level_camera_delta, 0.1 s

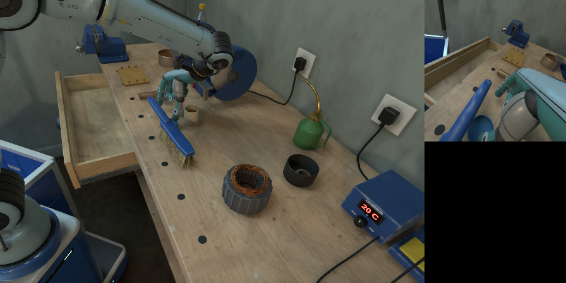R -103 453 687, -23 95 -20, -59 2 80, 55, tips 18 6 148, 18 106 149, 8 52 88, -12 47 79, -25 46 71. Camera 1378, 6 64 76, 100 -9 0

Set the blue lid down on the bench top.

R503504491499493502501t500500500i500500501m500500500r500500499l500500500
